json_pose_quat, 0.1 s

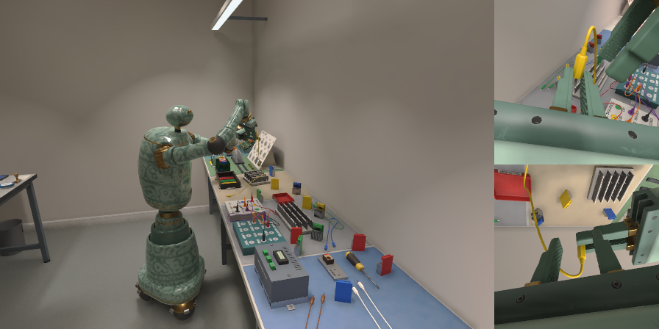R 551 -23 410, 24 46 -85, -70 69 17, 40. L 572 17 386, 71 -68 -20, -71 -67 -21, 11. Base. Camera 597 -1725 730, -4 96 -28, 100 4 -1
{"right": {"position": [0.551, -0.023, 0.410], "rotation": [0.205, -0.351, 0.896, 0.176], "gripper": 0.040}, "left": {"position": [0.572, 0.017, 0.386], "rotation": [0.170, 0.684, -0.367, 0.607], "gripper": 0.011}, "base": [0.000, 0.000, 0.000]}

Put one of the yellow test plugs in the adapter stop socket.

{"right": {"position": [0.561, -0.012, 0.409], "rotation": [0.193, -0.350, 0.896, 0.193], "gripper": 0.027}, "left": {"rotation": [0.171, 0.683, -0.367, 0.608], "gripper": 0.000}}
